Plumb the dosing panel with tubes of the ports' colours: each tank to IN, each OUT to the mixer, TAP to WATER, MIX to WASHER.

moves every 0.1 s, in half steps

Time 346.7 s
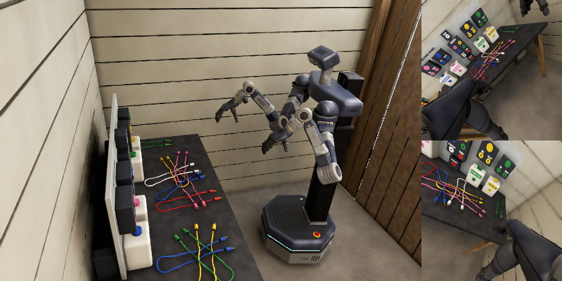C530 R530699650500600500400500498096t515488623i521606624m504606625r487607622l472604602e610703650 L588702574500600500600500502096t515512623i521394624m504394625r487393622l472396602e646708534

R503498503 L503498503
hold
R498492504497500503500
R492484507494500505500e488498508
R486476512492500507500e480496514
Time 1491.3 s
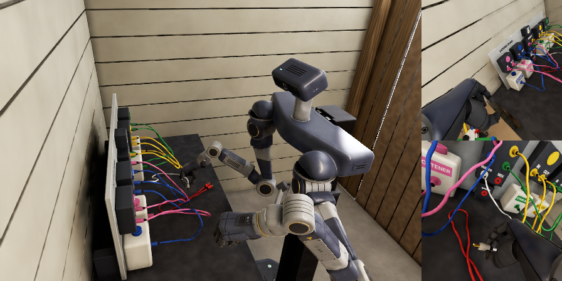C530 R477738546492599486403496523010t515534624i524558625m507559625r490540558l479539553e572725532 L514657389483596522595522479012t515472624i516434625m506456575r490460566l479461559e595673369

R501484502
Rr500501499l500501499
R503500503
hold
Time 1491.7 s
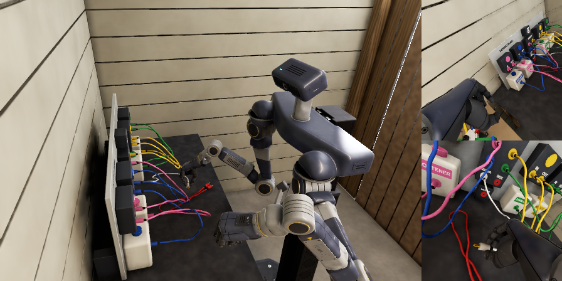C530 R477736546493599486403496523010t515534624i524558625m507559625r490541557l478541551e571726534 L514657389483596522595522479012t515472624i516434625m506456575r490460566l479461559e595673369

Rr499501499l500501499
R501494502e500494497 L503492503
R501484502e500484497 L503482503e500484500
R501474502e500474500 L503472503e500474500
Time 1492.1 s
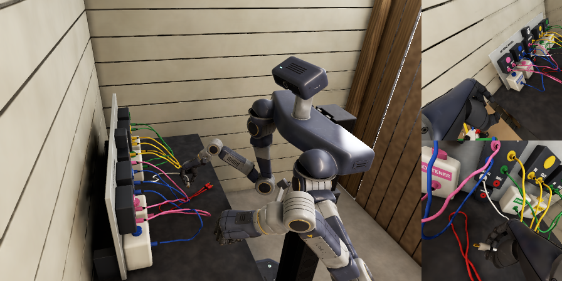C530 R477733546492599486403496523010t515534624i524558625m507559625r490542556l478542551e571724533 L514654389483596522595522479012t515472624i516434625m506456575r490460566l479461559e595672369

R501464502e500466500 L503464503e500464500
R501454504e497460503 L501454504e499456498
R501446504e495460510 L500446503e495450497
R501450502e497460508 L501448502e496452498
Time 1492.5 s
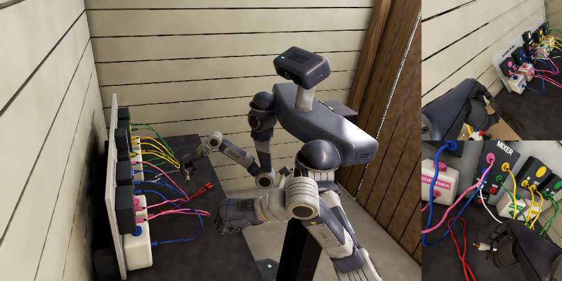C530 R477723546492599486403496523010t515534624i524558625m507559625r490542556l478542551e570716534 L514644389483596522595522479012t515472624i516434625m506456575r490460566l479461559e594662369

R501456502e500460503 L503456503e499456498
R501460502e500460500 L503458503e500460500
R501458502e500460500 L503458503e500460500
R503460503e502458499 L503460503e500460500
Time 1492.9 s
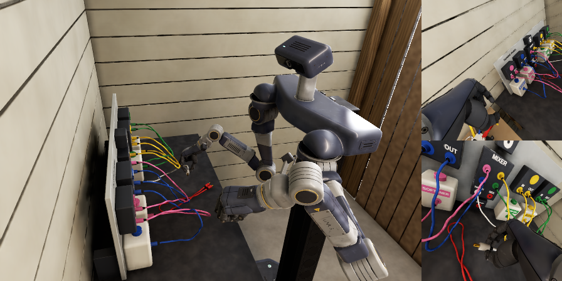C530 R477715546493599486403496523010t515534624i524558625m507559625r490542556l478542551e570707535 L514636389483596522595522479012t515472624i516434625m506456575r490460566l479461559e594653369

R501460504e502458499 L503460503e500460500
R501460502e500458500 L501458502e500458500
R501458502e500460500 L500456503e499458498
R501458502e498460501 L501456504e497458500
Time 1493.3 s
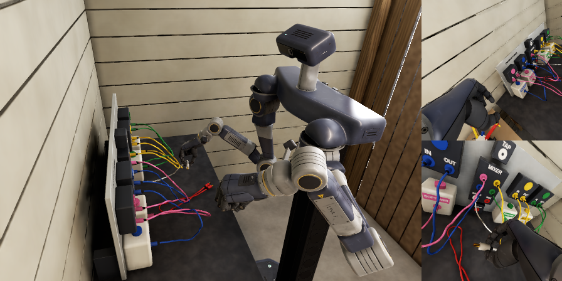C530 R477705546492599486403496523010t515534624i524558625m507559625r490542556l478542551e570698534 L513626389483596522595522479012t515472624i516434625m506456575r490460566l479461559e594644369

R503458503e501460502 L503458503e497460500
R501460504e500458500 L503460503e500462500
R501460502e502458499 L503458503e500460500
R501458502e500458500 L503456503e500458500
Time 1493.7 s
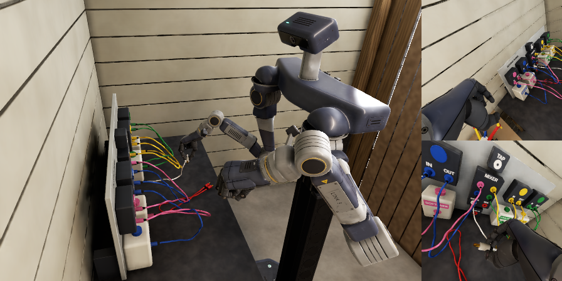C530 R477697546493599486403496523010t515534624i524558625m507559625r490542556l478542551e570688534 L514618389483596522595522479012t515472624i516434625m506456575r490460566l479461559e594635369

R503458503e500458500 L503458503e500458500
R501458504e500458500 L503458503e500460500
R501464502e505458496 L501462504e501462502
R501472502e508460491 L501472504e503470503
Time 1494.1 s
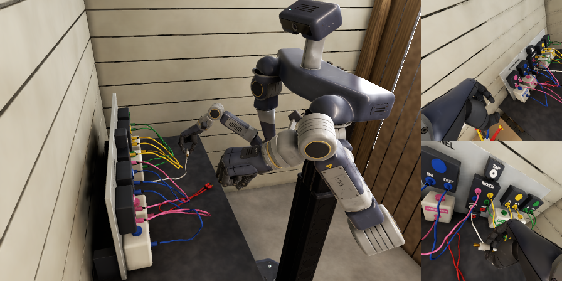C530 R477687546492599486403496523010t515534624i524558625m507559625r490542556l478542551e571679534 L513608389483596522595522479012t515472624i516434625m506456575r490460566l479461559e594626369

R503484503e505474493 L503484503e501482502
L503492503
hold
hold
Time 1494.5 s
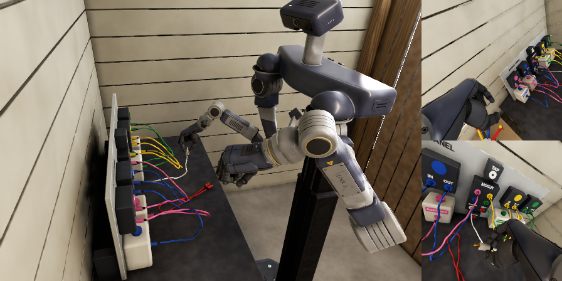C530 R477686546493599486403496523010t515534624i524558625m507559625r490542556l478542551e571676533 L514607389483596522595522479012t515472624i516434625m506456575r490460566l479461559e595624369

hold
hold
hold
hold
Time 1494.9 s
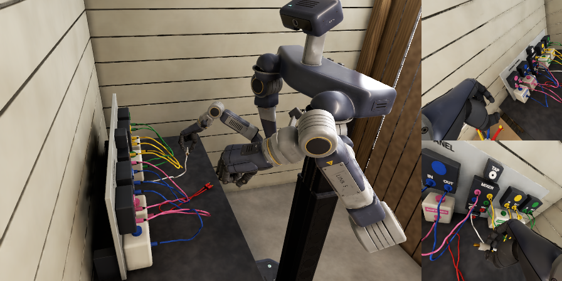C530 R477686546492599486403496523010t515534624i524558625m507559625r490542556l478542551e571676533 L514607389483596522595522479012t515472624i516434625m506456575r490460566l479461559e595623369

R500496503500502500500
R495488507499506498500
R492476512499510496500
R487458519495516491500
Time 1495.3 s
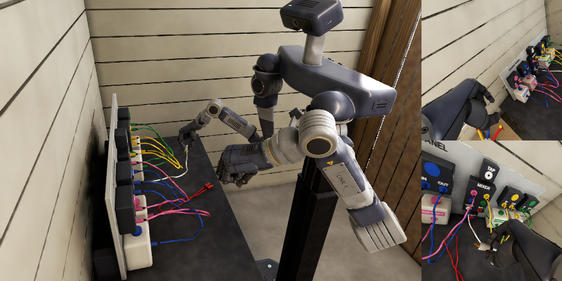C530 R475682548494599485404499529010t515534624i524558625m507559625r490542556l478542551e568676538 L514607389483596522595522479012t515472624i516434625m506456575r490460566l479461559e595623369

R481440524491524487500
R480430525491530484500t501516495m499492497r500501500
R481426524489530484500t502518494i498491497m499491496
R484436519488526486500t502520492i498489496m499490495
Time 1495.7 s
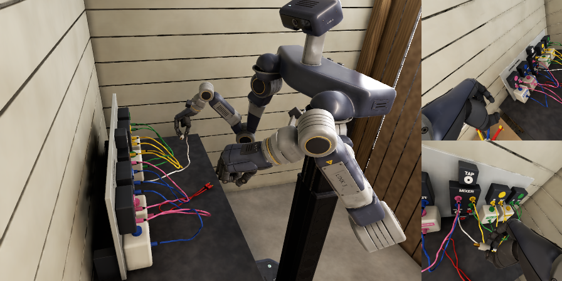C530 R471667552501598478413512548010t515534624i523558626m506558625r490543556l478542551e546673561 L513607389483596522595522479012t515472624i516434625m506456575r490460566l479461559e595623369

R486446512491522489500t502518494i498490497m499491496e422462556
R485450507491520492500t501515495i499492497m500493497e440440593
R484454511489524491500e450410629
R483460517488530486500t501517494i498490496m500491496e456394624
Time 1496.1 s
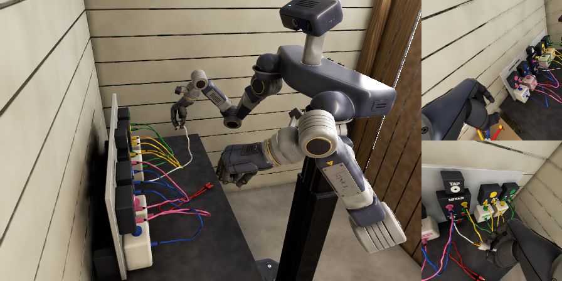C530 R467657554504596471424522561010t516534624i524558626m507559625r490543556l478542551e532660581 L514607389483596522595522479012t515472624i516434625m506456575r490460566l479461559e595623369

R479470513485532486500t501519493i498489496e461410581
R473480505484534487500t502521492i498488496m499489495e464436541
R468496496482534489500t501517495i498490497m499492497e470456520
R464508489482532492500t501515495i498491497e478466514
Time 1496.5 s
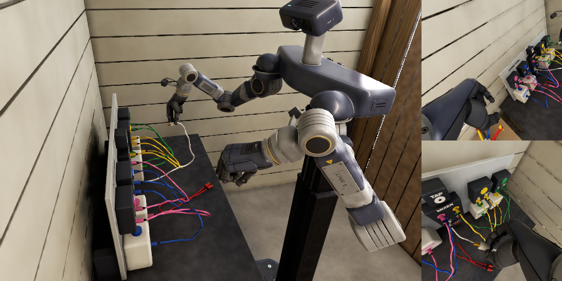C530 R462654554505591460442535573009t516534624i524558626m507558625r490543556l478542551e525644593 L513607389483596522595522479012t515472624i516434625m506456575r490460566l479461559e595624369

R460522484481532493500e481472508
R455532481482532494500t501517494i498490496m499491496e481476503
R448540479482532494500t501519493i498489496m499490495e478482495
R444542474480532496500t501521493i498488496e472496479
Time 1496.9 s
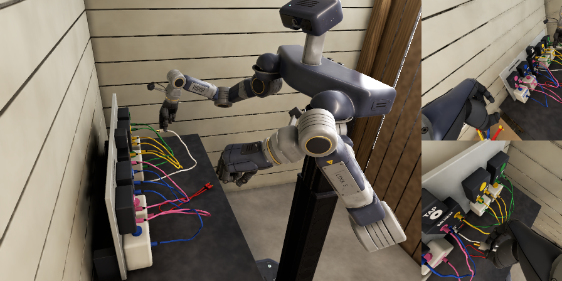C530 R449662548497584445466550579009t516534624i524558626m506558626r490543556l478542551e520639594 L514607389483596522595522479012t515472624i516434625m506456575r490460566l479461559e595623369

R440536473482530497500t501522492m499489495e468508469
R438528471483528499500i498487495e464506465
R443516473487524500500
R451506479490516501500
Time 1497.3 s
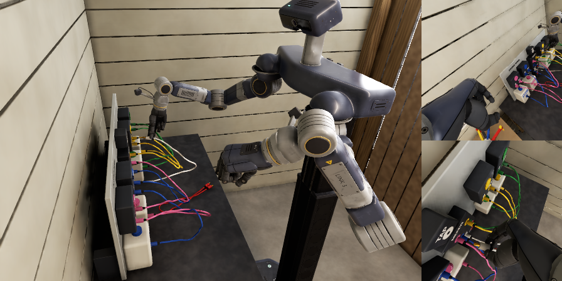C530 R437667543488578438481559578009t516534624i524558626m506558626r490543556l478542551e513640587 L513607389483596522595522479012t515472624i516434625m506456575r490460566l479461559e595623369

R459496485494510500500t501521493i497488496m500490495
R468492490t501516495i498491497m500492496
R478492493
R488494495500500503500i498490496
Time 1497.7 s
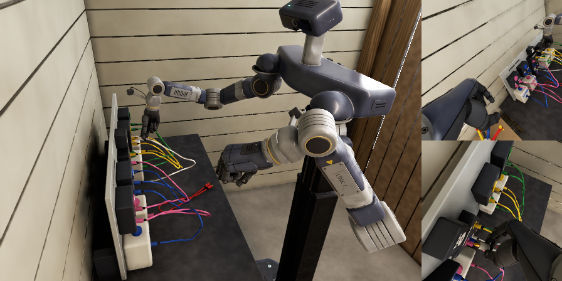C530 R428666539485576437485561577009t516534625i524558626m506558626r490543556l478542550e507637583 L513607389483596522595522479012t515472624i516434625m506456575r490460566l479461559e595623369

R496496498
hold
hold
hold
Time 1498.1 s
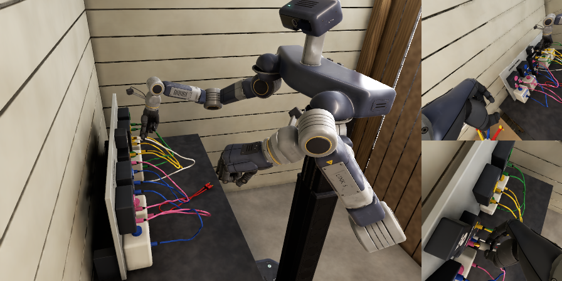C530 R428666539485576437484561577009t516534625i524558626m506558626r490543556l478542550e507637583 L514607389483596522595522479012t515472624i516434625m506456575r490460566l479461559e595623369

R501498502
hold
hold
hold
hold
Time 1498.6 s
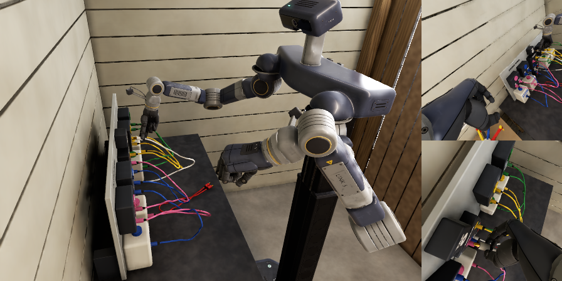C530 R428666539485576437484561577009t516534625i524558626m506558626r490543556l478542551e507637582 L513607389483596522595522479012t515472624i516434625m506456575r490460566l479461559e595623369

hold
R494500500500502494500
R486498496502502487500
R481498493504502483500
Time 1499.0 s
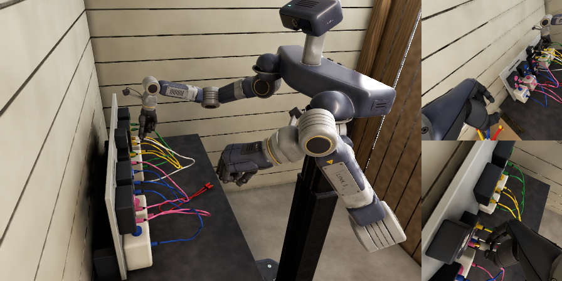C530 R426666539489577438489561578009t516534625i524558626m506558626r490543556l478542550e504634580 L514607389483596522595522479012t515472624i516434625m506456575r490460566l479461559e595623369

R477498491504502483500
R479498494504502489500
R486496496
R490494498503502492500
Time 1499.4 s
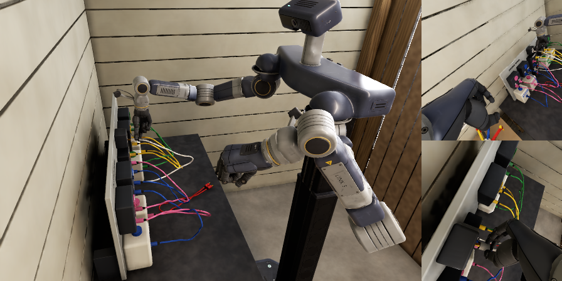C530 R422666537494579439494560580009t516534625i524558626m506558626r490543556l478542550e498629575 L513607389483596522595522479012t515472624i516434625m506456575r490460566l479461559e595623369

R490492498503502485500
R490492498504502483500
R492492497504502486500t501518494m500491496
R495494497502502490500t502520493i498489496m500490495
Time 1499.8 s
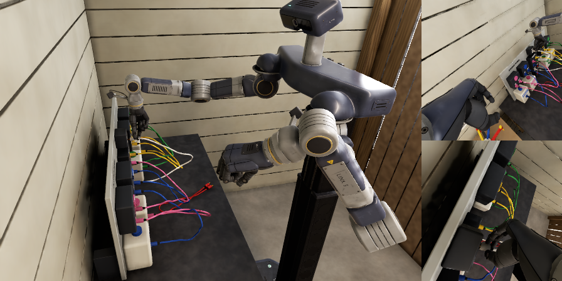C530 R420664537503581442503558581009t514534624i524558626m506558626r490543556l478542550e492622567 L514607389483596522595522479012t515472624i516434625m506456575r490460566l479461559e595623369

Rt503522492i498488496m499489495
Rt503523492
hold
Ri497487495
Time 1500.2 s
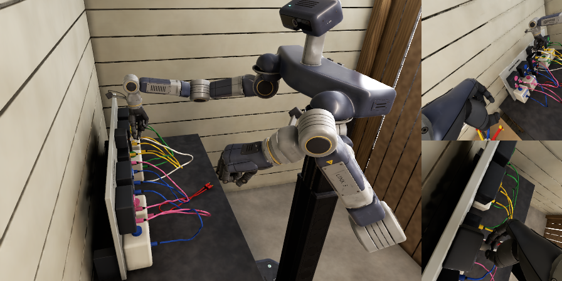C530 R420664537504581442504558581008t513535624i524557626m505558626r490543556l478542551e491621566 L514607389483596522595522479012t515472624i516434625m506456575r490460566l479461559e595623369

hold
R496498498t505527489i497485494m500486493
R492498497t505528488i497484494m500485493
R488500495
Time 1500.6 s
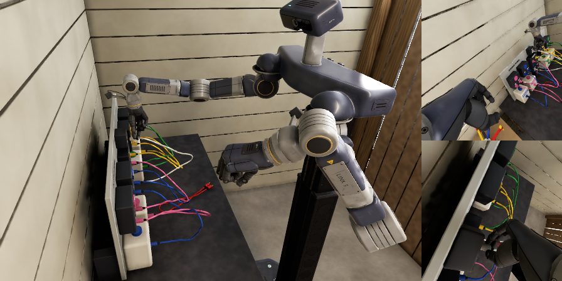C530 R420664537504581442504558582008t513535624i524557626m506558626r490543556l478542550e491620565 L514607389483596522595522479012t515472624i516434625m506456575r490460566l479461559e595623369

R485500492
R486498493
hold
hold
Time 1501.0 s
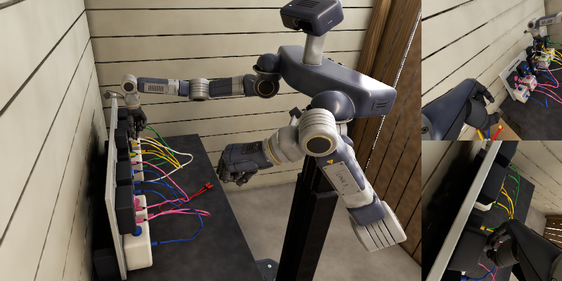C530 R418664536504582442505558582006t510537624i523557626m507558626r490543556l478542550e490619563 L514607389483596522595522479012t515472624i516434625m506456575r490460566l479461559e595623369

hold
hold
hold
R499498498
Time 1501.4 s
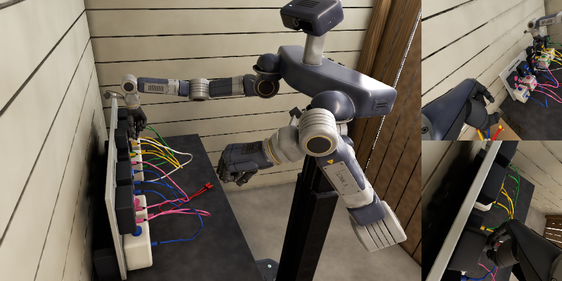C530 R418664536504582442505558582006t510537624i523557626m507558626r490543556l478542550e490619563 L514607389483596522595522479012t515472624i516434625m506456575r490460566l479461559e595623369

R504498502500500500500t508528488i497483493m499484492
R504500502t506520492i499488495m499489494r500499502l500499501
Rt504505498i500499498m499499498r500499504l501499503
Rt504495500i501506499m499505499r500499506l501498507
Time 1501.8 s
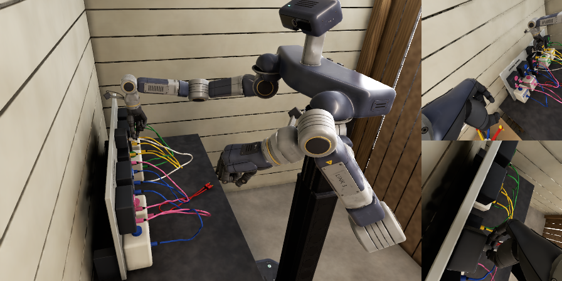C530 R418664536505582442505557582008t512536624i524558626m507559625r490542559l478541553e490619564 L513607389483596522595522479012t515472624i516434625m506456575r490460566l479461559e595623369

Rt504493501i500507500m499506500r500499505l501499505
Rt504493501i500506500m499506500r500500502l500499503
Ri500503500m499503500r500500502l500500502
Rt500499500r500500502
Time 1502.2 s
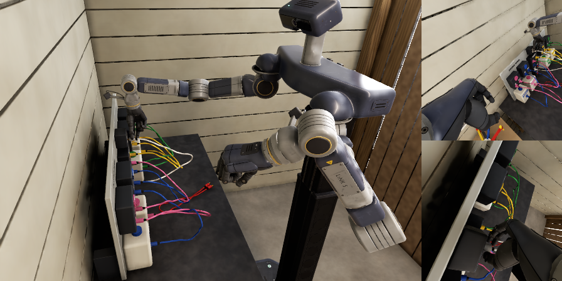C530 R418664536504582442505557582021t516529625i524565625m506565625r490541563l478540557e490619564 L513607389483596522595522479012t515472624i516434625m506456575r490460566l479461559e595623369

Ri500499500m500499500
R508500503500502506500r500500502l500500502e506504516
R514500504499502511500
R521502506497500518500r500499501
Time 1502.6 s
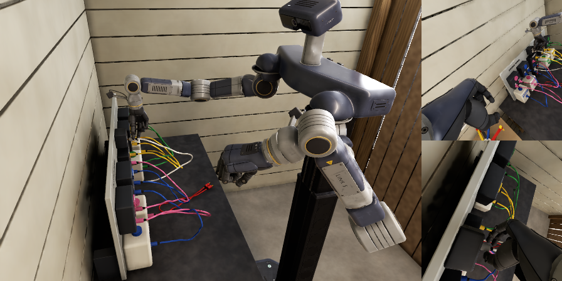C530 R419665537501582442503558582020t515529624i524564625m506564625r490541565l478540559e492621568 L513607389483596522595522479012t515472624i516434625m506456575r490460566l479461559e595623369

R525502505497500524500t500501500r500499501
R525502505497502524500t500508498i499496499m500497499r500499500l501500499
R523504502497502521500t500501500i500499500m501500500l501500500
R513504500498500513500t500509498i499495499m500496499r500500499l501500499
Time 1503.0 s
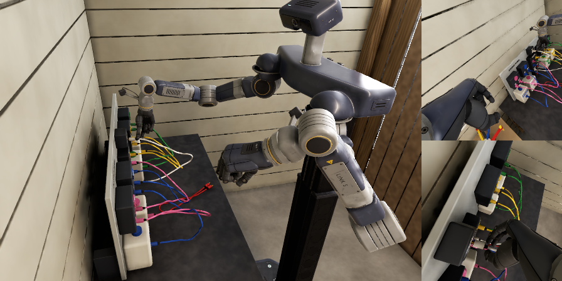C530 R424665537485579440493559580014t515533624i523562625m506563625r490540566l479540559e501631578 L514607389483596522595522479012t515472624i516434625m506456575r490460566l479461559e595623369

R504502499500500506500t499497501i500501501m500500501r500500501l500500501
hold
Rr500500501
Rt500503500i501496500m500496500
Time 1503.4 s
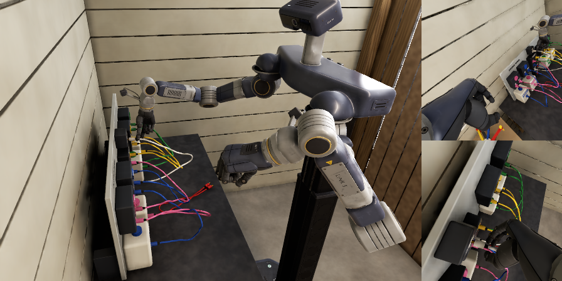C530 R424666537484579440492559580016t515531624i523562626m506562626r490540566l479539560e502632578 L513607389483596522595522479012t515472624i516434625m506456575r490460566l479461559e595623369

Rt500505500i500494500m500494500 L504498502
Rt500505500i500493500
Rt500504500i500493500m500494500
Rt500504500i500493499m500494499
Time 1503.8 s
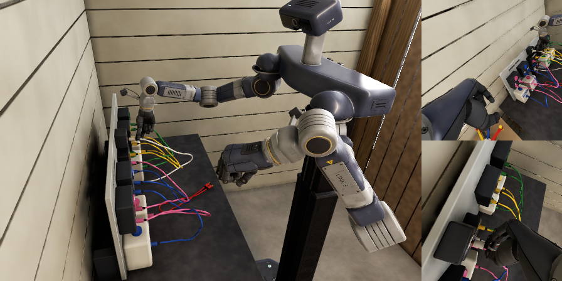C530 R424666537484579440492559580005t515536625i524555626m506556626r490540566l479539560e502632578 L514607389483596522595522479012t515472624i516434625m506456575r490460566l479461559e595623369

Rt500505500i500498499m500493499
Rt500506500m500493499
Rt500502499m500492499
Rt500509497i499495499m499494497l500500499
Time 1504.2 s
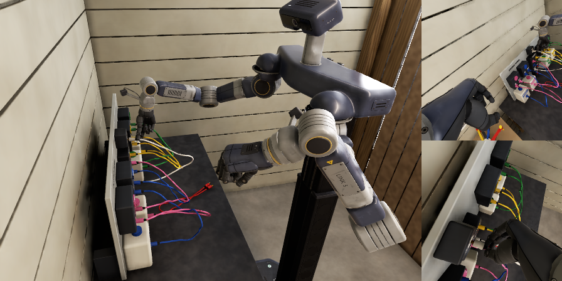C530 R424666537484579440492559580004t515536626i524554626m507554628r490540566l479539560e502632578 L514607389483596522595522479012t515472624i516434625m506456575r490460566l479461559e595623369

Rt501518494i498491497m499491494r500500497l500500498
Rt501521493i498491497m499491494l501500497
Rr500500497
Rt502523492i497490496m498488494r500500497l501501497
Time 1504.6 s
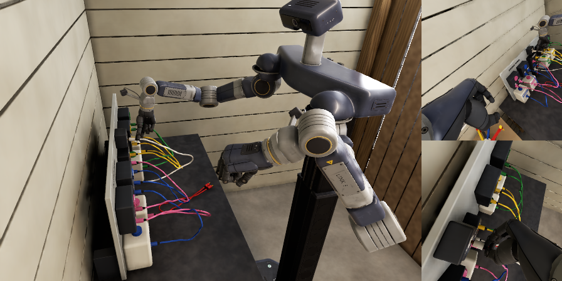C530 R424666537484579440492559580003t515536625i524553626m508554627r490540563l479540557e502632578 L514607389483596522595522479012t515472624i516434625m506456575r490460566l479461559e595623369

Rt502526490i497488495m498487493r500500497
Rt503529488i497486494m498485492r500500497l500500498
Rt503529488r500500497l500500498
Rt503532486i496485494m496484491l500500498
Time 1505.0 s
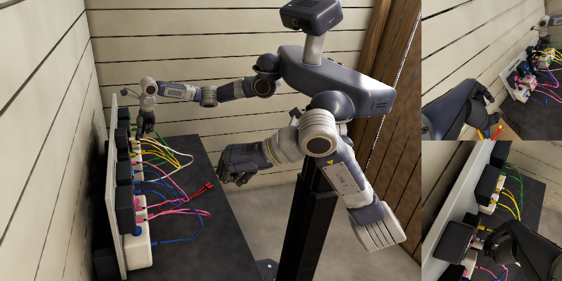C530 R424666537484579440492559580002t517536625i526553626m510554627r490540560l479540554e502632578 L514607389483596522595522479012t515472624i516434625m506456575r490460566l479461559e595623369

Rt503535484i494484493m495483490r500501497l500501498
R497500500t505544475i492479490m494478486l500501498
R494500500t505546473i492478489m494477485l500501498
R492500499t506546472i493477488m496476485r500501499
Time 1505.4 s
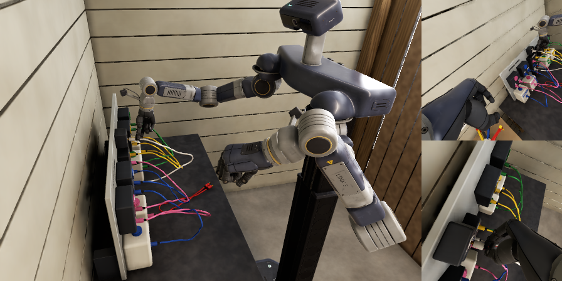C530 R424666537484579441492559580002t515537625i524552626m508554627r490541557l478541552e501632578 L514607389483596522595522479012t515472624i516434625m506456575r490460566l479461559e595623369

R483500496
R475498492t506547472i493477488r499501499
R467498489r499501499
R461498486
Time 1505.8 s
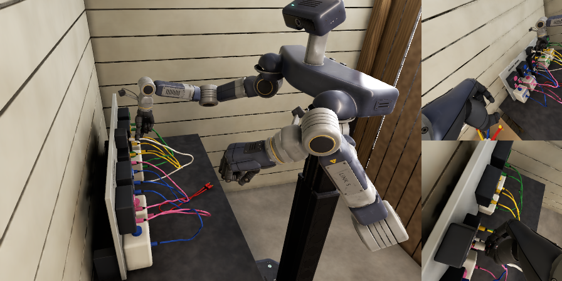C530 R423666537486579441493559581001t514537625i524553626m506553626r490542556l478542551e499631576 L515606390482596522595522479012t515472624i516434625m506456575r490460566l479461559e595623369

R459498485r500502499
R457498484
hold
R462500483
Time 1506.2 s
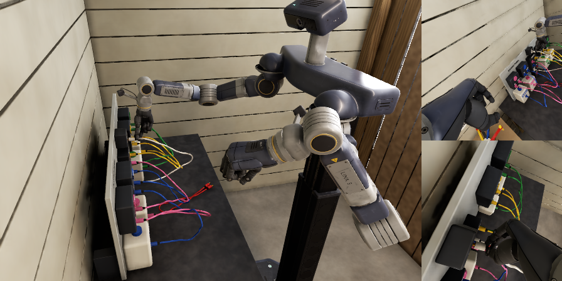C530 R422666538486580441494559581000t514537625i524553626m506553626r490543556l478542551e498629574 L516606390482596522595522479012t515472624i516434625m506456575r490460566l479461559e594623369

hold
hold
R460498481
R461496478m498477485
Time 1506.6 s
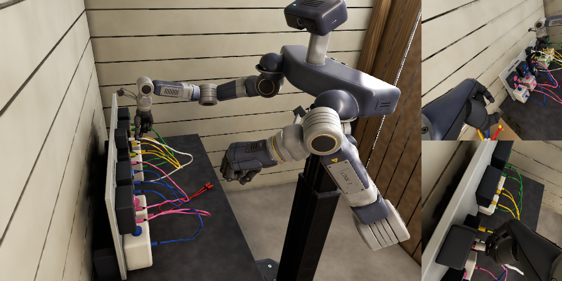C530 R422666538487580441494559581000t514538625i524553626m506552626r490543556l478542551e498629574 L516606390482596522595522479012t515472624i516434625m506456575r490460566l479461559e594623369

R459494477
hold
R459494477
hold
hold
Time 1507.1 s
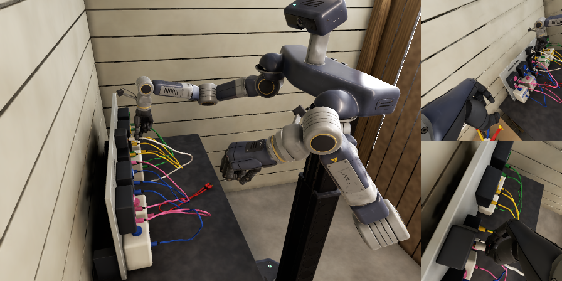C530 R422666538487580441495559581000t514538625i524553626m506552626r490543556l478542551e497629574 L516606390482596522595522479012t515472624i516434625m506456575r490460566l479461559e594623369

R467496480498500507500
R477496485
R489498493497500503500
R500500500499500498500t508545473e509500516
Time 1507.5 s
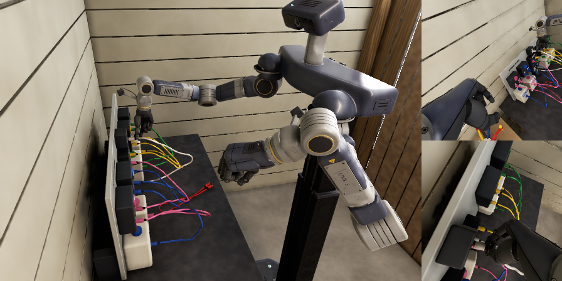C530 R422665538487580441495559581000t514538625i524553626m506553626r490543556l478542551e498630575 L514607389483596522595522479012t515472624i516434625m506456575r490460566l479461559e594623369

R503500500t505535482i495483492m499484490r500499502l500500501
R504500499t503517494i498493497m500494496r500498505l501498503
Rt501495499i498509500m500510499r500496507l501498507
R500498497t501491499i497515500m501511498r500498507
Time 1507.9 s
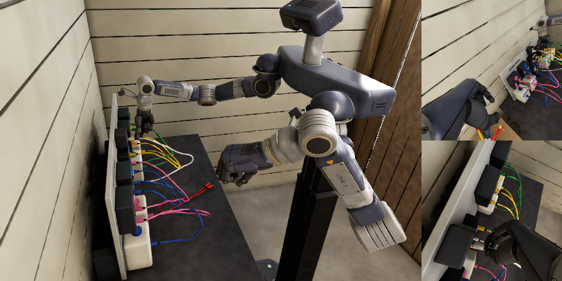C530 R423665538487580441495559581002t514538625i526554626m506555626r490541560l479540555e499630577 L514607389483596522595522479012t515472624i516434625m506456575r490460566l479461559e595623369

Rt501490499i498514499m500512498l500499504
Ri499507500m500506500r500501503l500500502
Rt500498500i500501500m500501500r500500502
Rm500498501l500500501
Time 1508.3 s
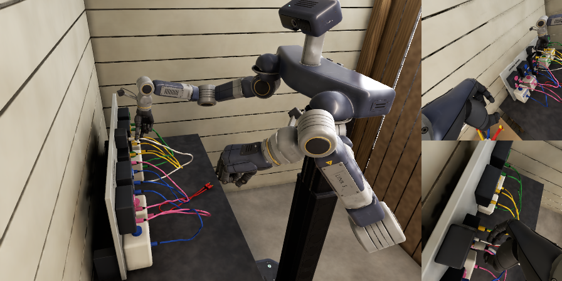C530 R423666537487580441495559581022t515528624i524565625m506565625r490540566l479539559e500630577 L513607389483596522595522479012t515472624i516434625m506456575r490460566l479461559e595623369

R507496505t500501501i500498500
R512494508
R520488514500500503500
R528482521
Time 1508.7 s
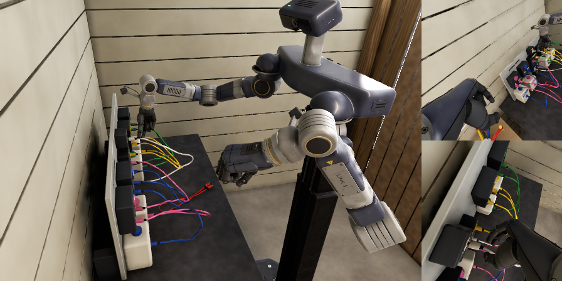C530 R425664539486580441495559581020t515529625i524564625m506564625r490540566l478539559e501631579 L514607389483596522595522479012t515472624i516434625m506456575r490460566l479461559e595623369

R529480522500500503500
R526484518
R513492510
R505496503500500500500
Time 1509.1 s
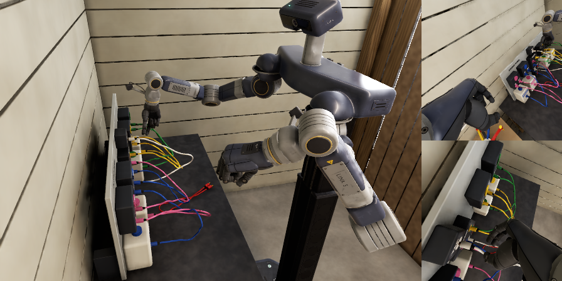C530 R430661543485579441494559581020t515529625i524564625m506564625r490540566l478539559e505633583 L514607389483596522595522479012t515472624i516434625m506456575r490460566l479461559e595623369

hold
hold
hold
R497502497
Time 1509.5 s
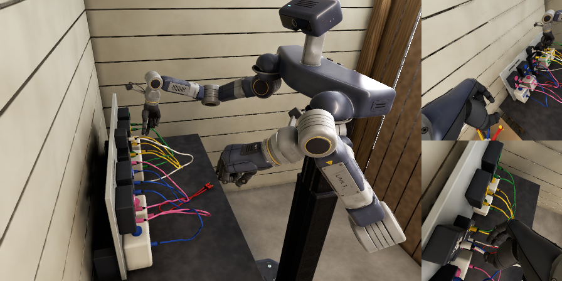C530 R429661542485579441494559581020t515529625i524564625m506564625r490540566l478539559e505632583 L513607389483596522595522479012t515472624i516434625m506456575r490460566l479461559e595623369

R492506491
R485510486500500503500
R482512482t500501500
R482514482500498503500t500507498i500497499m500497499r500500499l501500499
